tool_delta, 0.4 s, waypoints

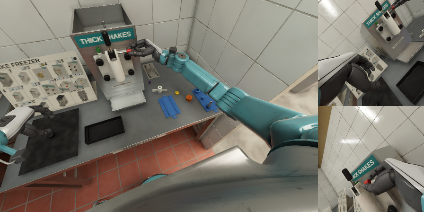R -123 283 486, -94 1 -34, -33 -27 90, 3, tips 16 33 124, 17 58 126, 6 45 62. L -392 375 186, -6 95 31, 17 31 -93, 36, tips 16 -21 124, 24 -72 125, 6 -72 125. Base. Camera 1344, 0 82 57, 100 0 0

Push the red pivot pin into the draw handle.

R500500513500500500497t502517495i502484494m500500500 L500500500500500500501t500500500m500500500 B500500500
